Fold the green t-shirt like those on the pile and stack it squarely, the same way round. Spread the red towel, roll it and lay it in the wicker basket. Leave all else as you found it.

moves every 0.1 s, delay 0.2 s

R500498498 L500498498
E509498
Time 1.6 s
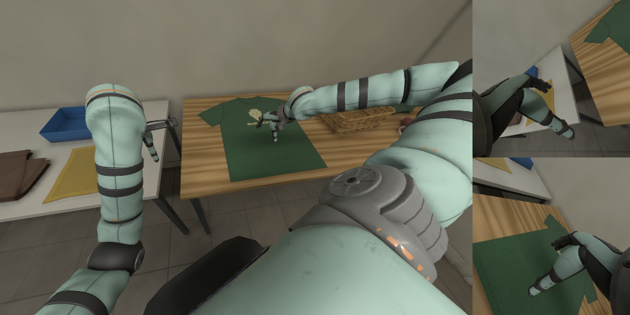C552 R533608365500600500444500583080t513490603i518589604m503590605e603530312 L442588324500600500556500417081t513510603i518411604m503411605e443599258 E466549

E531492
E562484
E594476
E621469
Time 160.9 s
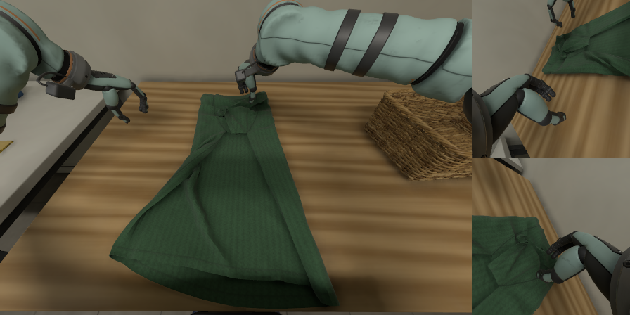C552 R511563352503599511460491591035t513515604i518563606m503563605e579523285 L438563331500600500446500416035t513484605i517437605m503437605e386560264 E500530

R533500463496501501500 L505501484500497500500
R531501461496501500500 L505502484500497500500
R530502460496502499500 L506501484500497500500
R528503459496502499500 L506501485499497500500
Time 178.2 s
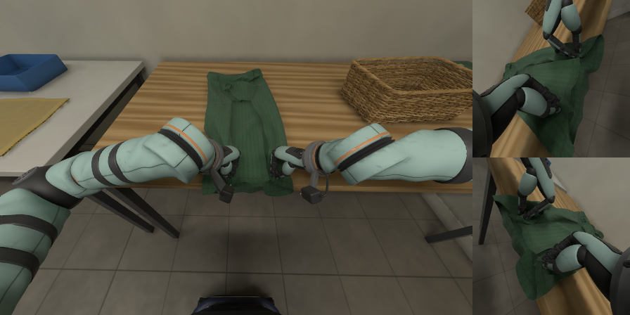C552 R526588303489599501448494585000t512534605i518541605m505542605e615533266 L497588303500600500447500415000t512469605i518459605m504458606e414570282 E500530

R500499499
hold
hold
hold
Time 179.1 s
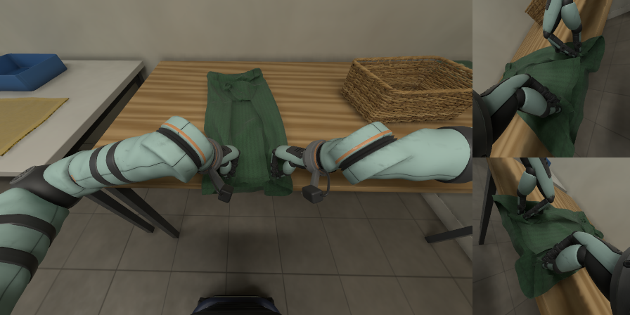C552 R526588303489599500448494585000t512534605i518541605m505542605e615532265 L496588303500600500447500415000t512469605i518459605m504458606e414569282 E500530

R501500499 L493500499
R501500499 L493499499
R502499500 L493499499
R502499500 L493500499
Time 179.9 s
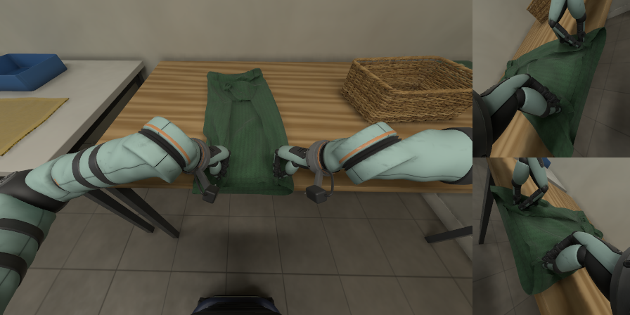C552 R528588303489599500448494585000t512534605i518541605m505542605e616532264 L491588303500600500447500415000t512469605i518459605m504458606e409569279 E500530

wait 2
R500499499t506536479i497478488m500489494 L499499500t506463479i497522487m501513492
R500498499t504524488i498488494m499497497 L499498500t504474487i498512493m500505495
Rt501501498i499507500m500510500 Lt502497497i500493500m500491499
R500498499t501486500i500517501m501518501 L499498499t501512499i500482500m501487499
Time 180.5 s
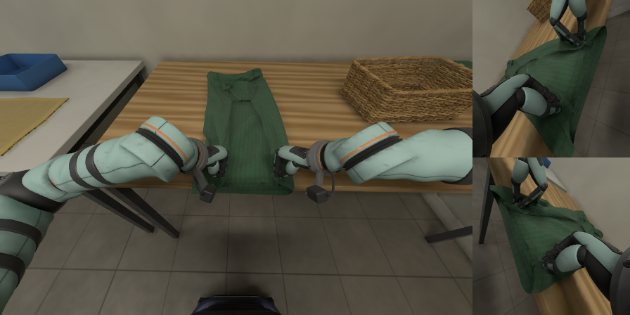C552 R528588303489599500448494585000t512534605i518542605m503542605e616532263 L490588303500600500447500415000t512469605i518459605m503458606e408569279 E500530

R500497499t501482500i500518500m501517501 L500497499t501515500i499482500m501483500
Rt501480500i500514499m500512500 L500497499t500515500i499483499m500487500
R499497499t500490500i500506499m500504500 L500497499t500507501i499493500m500493501
R499497499t500498500i500501500 Lt500502500i500499500m500499500
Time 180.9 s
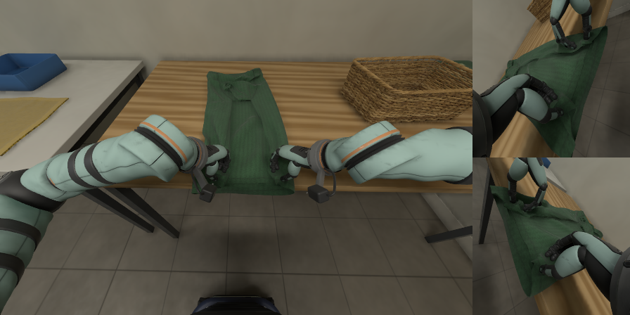C552 R528587303489599500448494585024t513522605i518558606m504559605e616532263 L490587303500600500447500415024t513479604i518442605m504443605e408569279 E500530

Rt500502500 L499497499t500499500
R500497499
L500498499
L500498499
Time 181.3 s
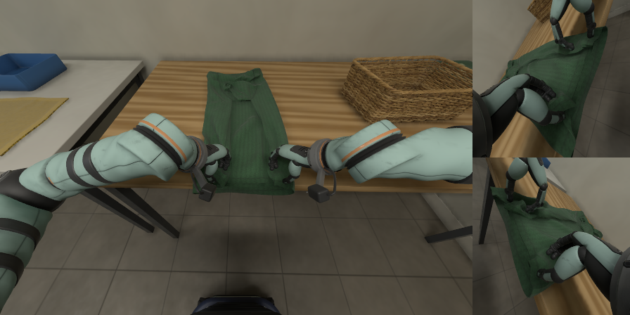C552 R528587303489599500448494585031t513517604i518561605m504561605e616532263 L490587303500600500447500415031t513482604i518439605m504439605e408568279 E500530

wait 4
R499498499 L500498499
R499493499500500499500 L500493499
R500487499500501499500 L499487499500499500500
R502476499500502499500 L498476499501498500500
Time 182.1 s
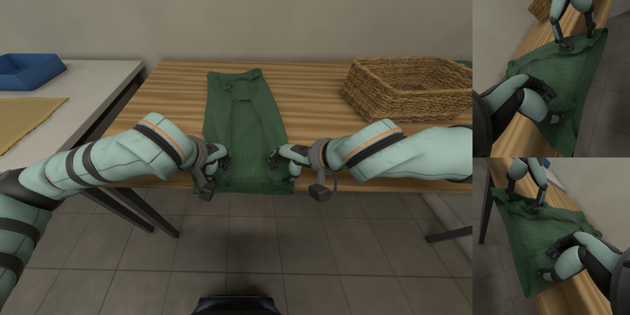C552 R528586303489599500448494585030t513518604i518561605m504561605e616531263 L490586303500600500447500415030t513482604i518439605m504439605e408568279 E500530

R503467501500503498500 L495467500501497500500
R506467510501506497500 L487467509501494499500
R509473520502508497500 L479472520502491499500e490487496
R510479530502508497500 L474479530503491500500
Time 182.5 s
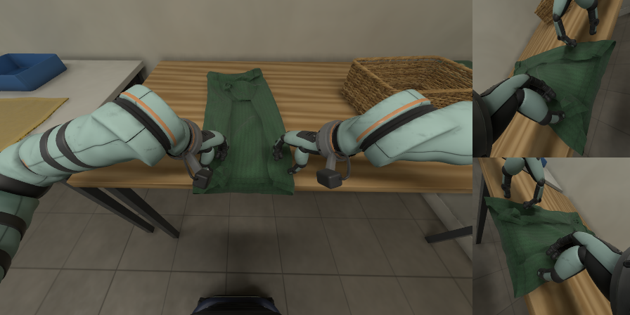C552 R529575304491600501451495587030t513518604i518561605m504561605e616526261 L488575304500600501451501413030t513482604i518439605m504439605e407559281 E500530

R510484535502507498500 L472484535503493500500
R510487537502506498500 L472487537502494500500
R510488539503506498500 L472488539502494500500
R509489540503507498500 L474489540503494500500e501507500
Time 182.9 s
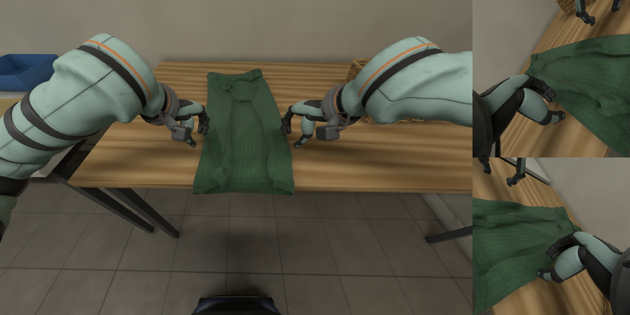C552 R534567318495600504461495592030t513518604i518561605m504561605e614523263 L477567318500600504462504408030t513482604i518439605m504439605e402555279 E500530

R508490541503507498500 L477491541503494500500
R506493544503507498500e481501517 L483493543504493500500
R503495546504508499500 L490495545505491500500
R500497547505509500500 L496497546505491499500
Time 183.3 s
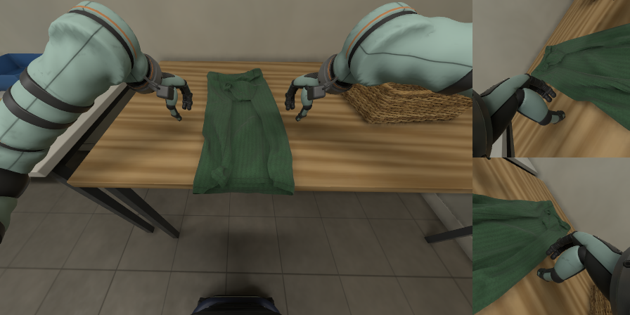C552 R538563337499600507470493595030t513518604i518561605m504561605e609523268 L466563337501600507470507405030t513482604i518439605m504439605e402556278 E500530

R497499546505510500500 L501498546505491499500
R492500541505509500500 L505499541506491500500
R489499534506508501500 L506499534506492500500
R490499523505506501500 L506499523504494499500
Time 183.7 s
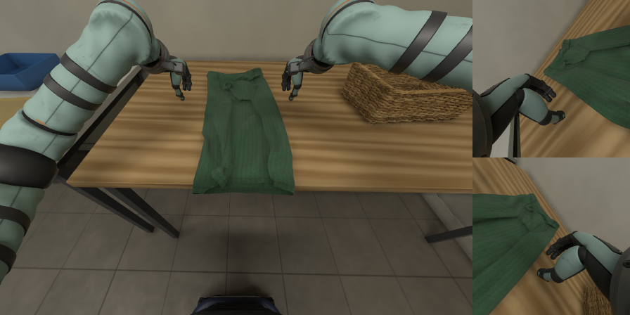C552 R538562357500599512483488598030t513518604i518561605m504561605e598524277 L464562357500599512484512402030t513482604i518439605m504439605e411556283 E500530

R493499513503503500500 L506498512503497500500
R496499505502502500500 L504498504502498500500
hold
L501498498501500500500
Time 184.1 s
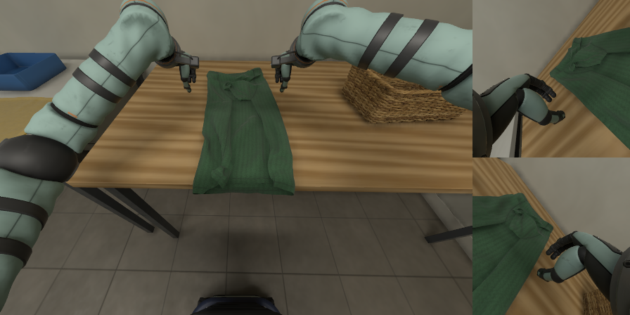C552 R534562367501599516491484598030t513518604i518561605m504561605e589526282 L466562367500599517491517402030t513482604i518439605m504439605e419555286 E500530

hold
hold
B505500500
B514500500
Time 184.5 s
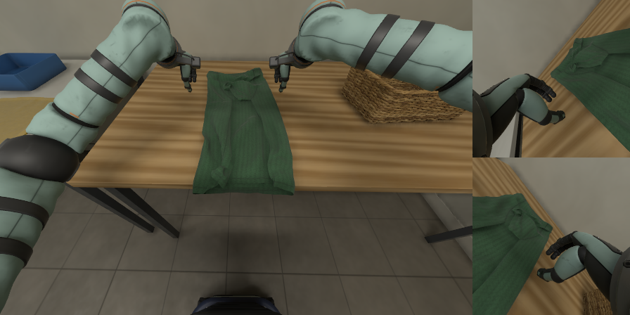C552 R534562367501599517492483598030t513518604i518561605m504561605e588526283 L467562367500598518492517402030t513482604i518439605m504439605e419555286 E500530

B524500500
B533500500
B540500500
B546499500
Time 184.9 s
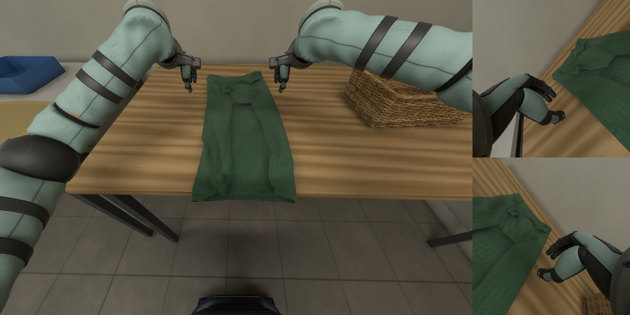C552 R534562368501598517492483598030t513518604i518561605m504561605e588527282 L467562368500598518492518402030t513482604i518439605m504439605e419555286 E500530

B550499500
L500497498 B553500500
B553500500
B551500500
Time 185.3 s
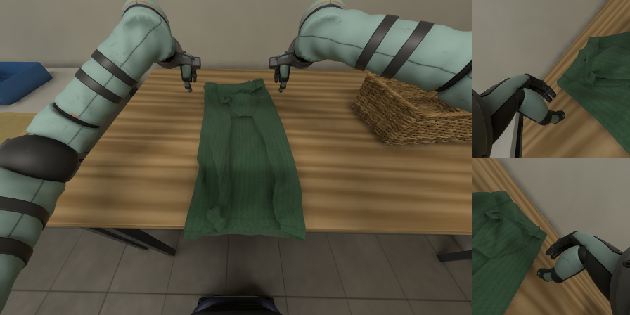C552 R534562368500598517492483598030t513518604i518561605m504561605e588527280 L467562367500598518492518402030t513482604i518439605m504439605e419555284 E500530

B547500500
B542499500
B535499500
B527500500
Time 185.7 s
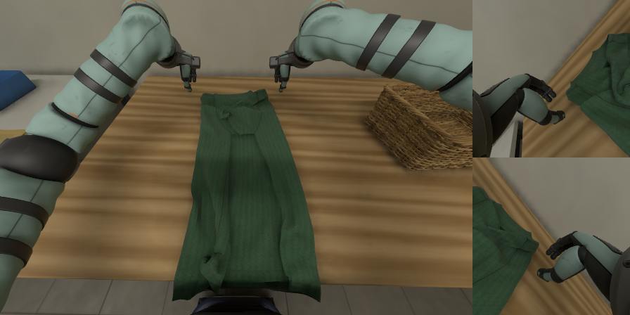C552 R534562367501599517491483598030t513518604i518561605m504561605e588526279 L467562367500598517492517402030t513482604i518439605m504439605e419554283 E500530

B518500500
B508500500
hold
hold
